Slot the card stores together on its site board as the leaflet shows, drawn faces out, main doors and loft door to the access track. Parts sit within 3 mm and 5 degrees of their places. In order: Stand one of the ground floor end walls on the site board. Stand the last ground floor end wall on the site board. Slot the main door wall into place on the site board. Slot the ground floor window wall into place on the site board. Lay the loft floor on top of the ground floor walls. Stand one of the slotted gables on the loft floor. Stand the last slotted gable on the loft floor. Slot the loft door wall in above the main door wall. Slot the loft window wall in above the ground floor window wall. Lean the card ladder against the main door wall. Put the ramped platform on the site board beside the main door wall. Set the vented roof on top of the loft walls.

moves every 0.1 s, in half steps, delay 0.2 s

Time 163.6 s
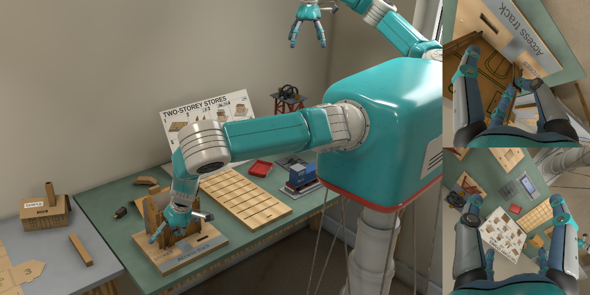C528 R571594629500600500425500434126t500427623i572500623m500572623r428500623e635574641 L459704509477593529554537424000t500506623i575500622m500494622r420500620e487600448

L500496500499500498500
L499496502
L497498503497500497500
L497502503
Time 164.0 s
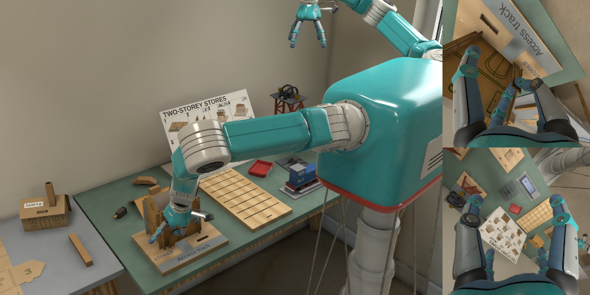C528 R571594629500600500425500434126t500427623i572500623m500572623r428500623e635574641 L459703509478593529554536424000t500505623i575500622m500494623r420500620e487600448

L497502503498500499500
L499502502498500499500
L499500502
hold
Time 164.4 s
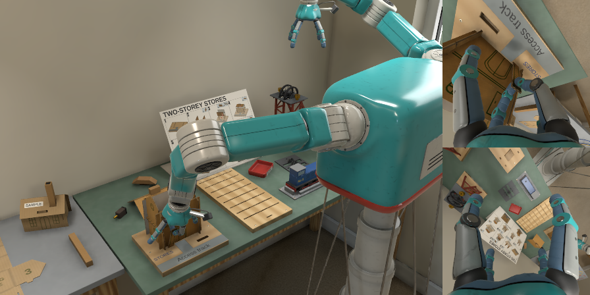C528 R571594629500600500425500434126t500427623i572500623m500572623r428500623e635574641 L458704510480594527555534423000t500505623i575500622m500494623r420500620e487600449

L500500500
hold
L500500500
hold
Lt500493496m500509495r497500498
Lt500498499m500503499r499500499
Lt500501500m500499500r499500500
Lt500502500m500498500r499500500
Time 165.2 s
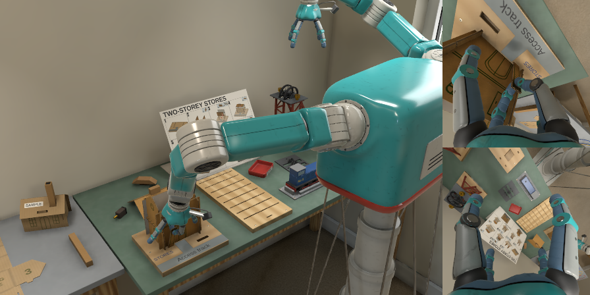C528 R571594629500600500425500434126t500427623i572500623m500572623r428500623e635574641 L458704510480594527555533423000t500505623i575500622m500494623r420500620e486601450

Lt500503500m500497500
Lt500504500m500496500
Lt500505500i510500495m500495500r494500496
Li512500494r489500492
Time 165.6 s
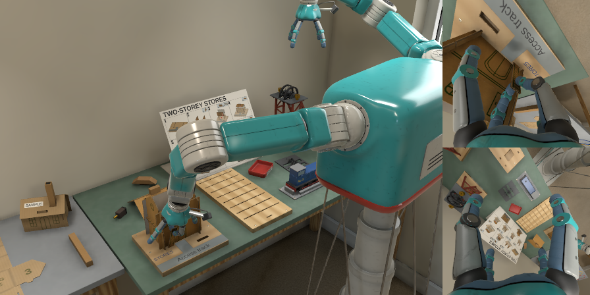C528 R571594629500600500425500434126t500427623i572500623m500572623r428500623e635574641 L458705510480594527555533423003t500508623i575500622m500492623r420500621e486601450

Li512500493r490500493
Lt500501500i511500492r487500490
Li510500492r490500492
Li508500494r492500494
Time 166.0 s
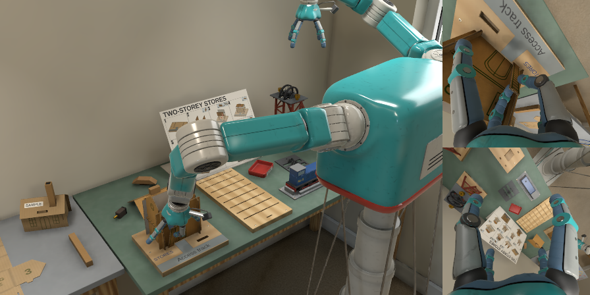C528 R571594629500600500425500434126t500427623i572500623m500572623r428500623e635574641 L458705510480594527555533423012t500512623i585500617m500487623r416500618e486601450

L501498498
hold
L503494497r497500497
L504480493r497500497
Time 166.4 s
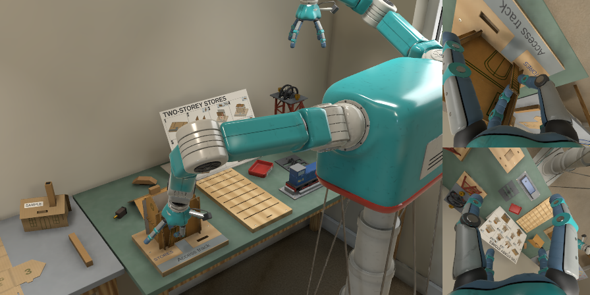C528 R571594629500600500425500434126t500427623i572500623m500572623r428500623e635574641 L458705510480594527555533423013t500513623i596500609m500487623r408500612e486601450

L506466484498498499500r497500497
L502470462494482500500r498500498
L495484441489462499500
L488500424485448498500
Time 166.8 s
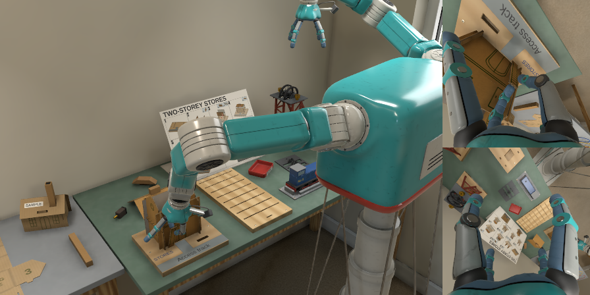C528 R571594629500600500425500434126t500427623i572500623m500572623r428500623e635574641 L459700507480595525556532424013t500513623i596500609m500487623r407500612e488598448

L483510420482446496500r498500498
L472520431487458497500r498500498
L462528450493474498500r498500498
L463528470
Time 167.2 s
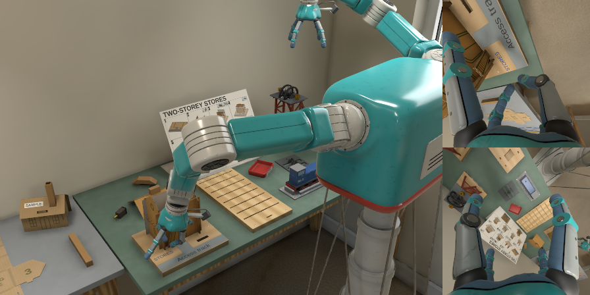C528 R571594629500600500425500434126t500427623i572500623m500572623r428500623e635574641 L456701494476597509578525443013t500513623i596500609m500487623r408500613e490596444

L473518484
L486510493r496500497
hold
L499500498
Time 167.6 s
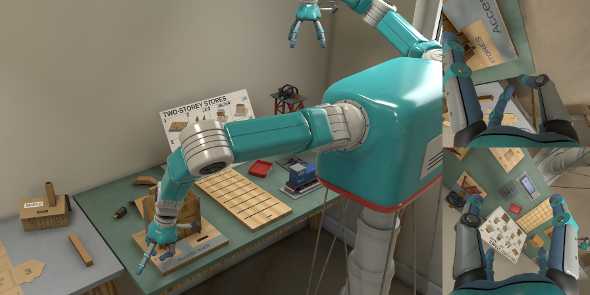C528 R571594629500600500425500434126t500427623i572500623m500572623r428500623e635574641 L449707486476597503585522451013t500513623i596500609m500487623r410500614e489599445

L500498500r497500497
Lr497500497
Lr497500497
Lr498500498
hold
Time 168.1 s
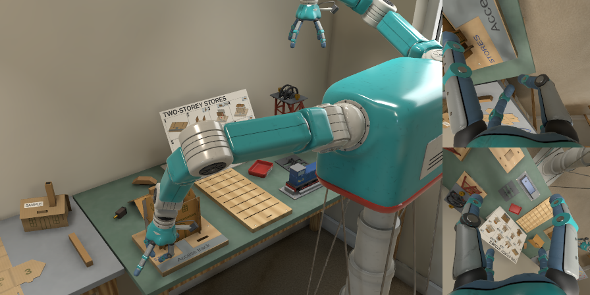C528 R571594629500600500425500434126t500427623i572500623m500572623r428500623e635574641 L448707486476597503584522451013t500513623i596500609m500487623r407500612e488600446

L497496505
L491496513r498500498
L487494520500498500500r498500498
L485494522r498500498
L487496522
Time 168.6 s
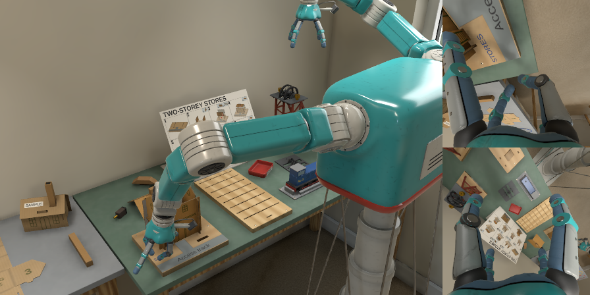C528 R571594629500600500425500434126t500427623i572500623m500572623r428500623e635574641 L447707487476597503584522451013t500513623i596500609m500487623r408500613e488600447

L490496517501500502500
L493496512
L492496510
L498498501
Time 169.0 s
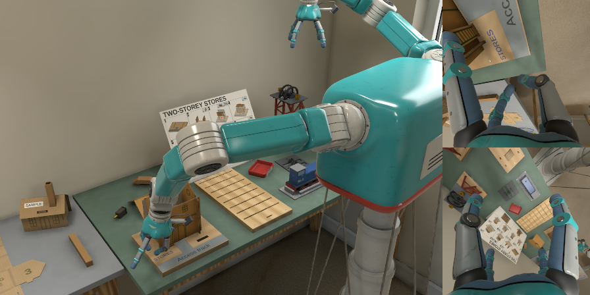C528 R571594629500600500425500434126t500427623i572500623m500572623r428500623e635574641 L444706492476597503585523452013t500513623i596500609m500487623r410500614e486602449

L509498487
L517498477
L517496477
L512498484
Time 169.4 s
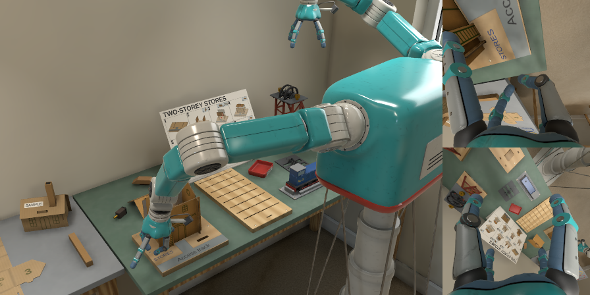C528 R571594629500600500425500434126t500427623i572500623m500572623r428500623e635574641 L444706492475597503585523452013t500513623i596500609m500487623r410500614e486602449

hold
L501498498
hold
hold
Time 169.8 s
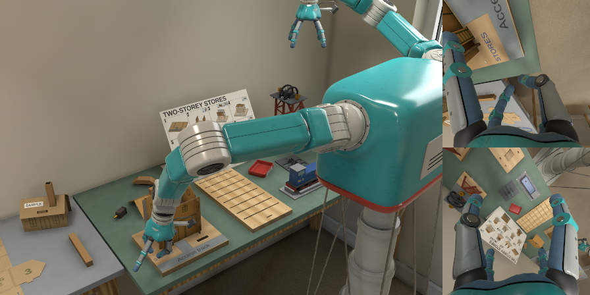C528 R571594629500600500425500434126t500427623i572500623m500572623r428500623e635574641 L446706489475597503585523452013t500513623i596500609m500487623r410500614e488601447

Lt500494498m500497500r498500498
Lt500493497
Lt500493497r498500498
Lt500493497m500497500r498500498
Lt500494497m500497500r498500498
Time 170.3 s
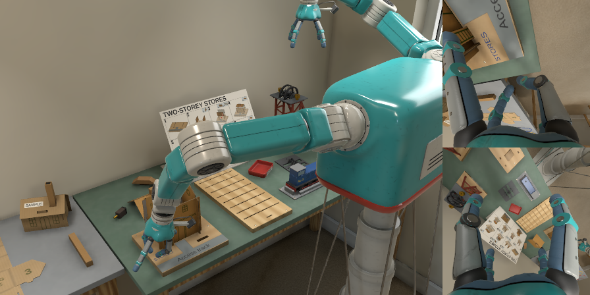C528 R571594629500600500425500434126t500427623i572500623m500572623r428500623e635574641 L446706489475597503585523452010t500508621i596500609m500485623r411500615e488601447

Lt500494497m500497500r498500498
Lt500494497m500496501r498500498
Lt500494497m500496501r498500498
Lt500494497m500496501r498500498
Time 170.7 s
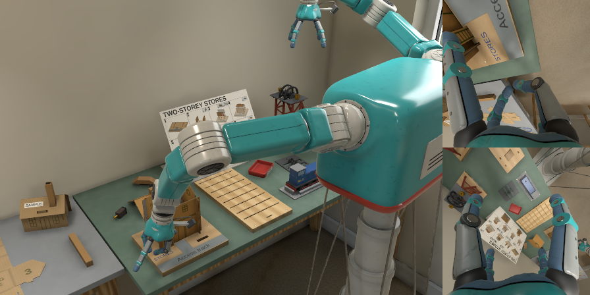C528 R571594629500600500425500434126t500427623i572500623m500572623r428500623e635574641 L446706489475597503585523452006t500501618i596500609m500482623r413500616e488601447

Lm500496501r498500498
Lr498500498
Lm500496500r498500498
L502496499500498500500r498500499
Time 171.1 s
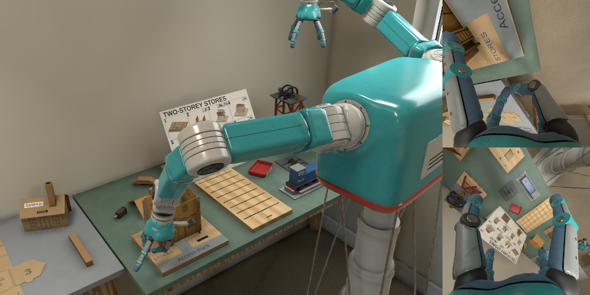C528 R571594629500600500425500434126t500427623i572500623m500572623r428500623e635574641 L446706489475597503585523452003t500494614i596500609m500477624r415500618e488601447

L509490494500482500500m500497500
L519482487500464500500m500496500
L529474478500444500500m500496501
L537468474502428499500m500496500r498500499
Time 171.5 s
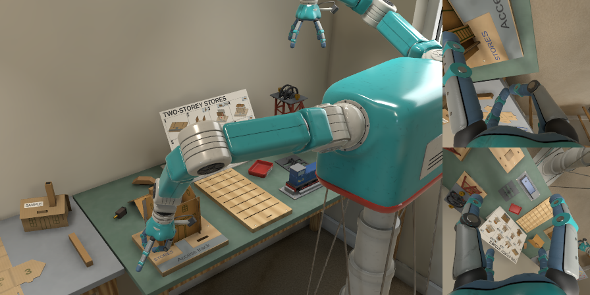C528 R571594629500600500425500434126t500427623i572500623m500572623r428500623e635574641 L447706488475597502587523456006t500493614i596500609m500474624r416500618e488600447

L540464471502418499500m500496500r498500499
L542464472500418500500m500496500
L542462472501418502500m500495500r498500498
L540462473501416502500m500495500
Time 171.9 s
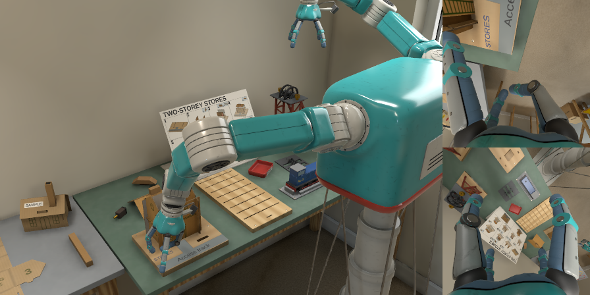C528 R571594629500600500425500434126t500427623i572500623m500572623r428500623e635574641 L455699482477597489597524510010t500493614i596500609m500470624r413500616e490596443

L540464473502416501500m500495500
L543466474502416501500i500500499m500495500r498500498
L546472478500418500500m500495500r498500498
L546478486500418500500i501500499m500495500
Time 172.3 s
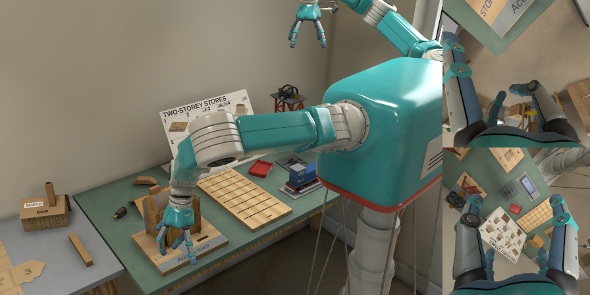C528 R571594629500600500425500434126t500427623i572500623m500572623r428500623e635574641 L464691476486597479573525564016t500493614i596500609m500464624r415500618e494592439

L533476502501416502500m500495500r498500499
L519470516501416502500m500495500
L501464527500416500500m500496500
L492458531500416500500m500496500
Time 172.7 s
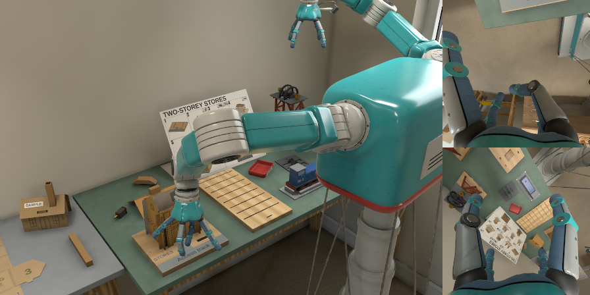C528 R571594629500600500425500434126t500427623i572500623m500572623r428500623e635574641 L472686475499597475522525594021t500493614i597500608m500459624r416500618e496589437

L486454535499418502500m500496499r498500499
L486452535499420502500m500496499r498500499
L485456531500428500500m500496499
L488464526500438500500m500496499r498500498
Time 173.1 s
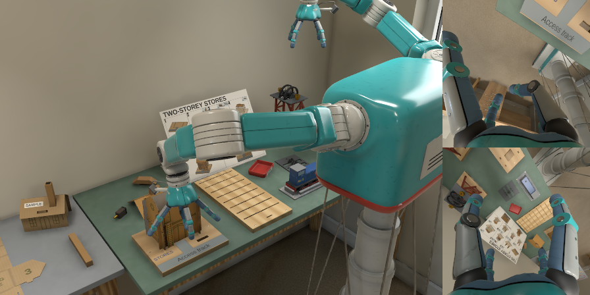C528 R571594629500600500425500434126t500427623i572500623m500572623r428500623e635574641 L471678482513597478463525590026t500493614i597500608m500454624r414500617e495589439

L492474519500454500500m500496499e498492509
L495480512500470500500m500497500r498500498
Lr498500498
L499496498498496501500r497500497
